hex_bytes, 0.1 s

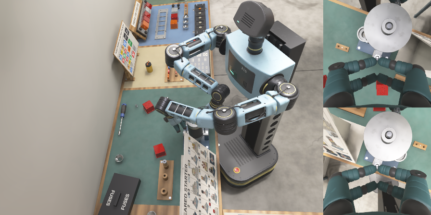R 61 1166 736, -29 95 -9, -27 1 96, 1, tips 19 -9 110, 19 9 110, -19 7 109, -19 -7 108. L -77 1167 733, 30 95 9, 26 1 -96, 1, tips 19 9 110, 19 -8 110, -19 -7 109, -19 7 109. Base. Camera 2124, -13 80 59, 99 16 0

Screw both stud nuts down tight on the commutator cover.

80C7C580672A800A97FEE8008008008007F37F18007E97F88008187F78057C5803718804A86FFF8007F87F280081C7F180081B7F28007E57F2800800800
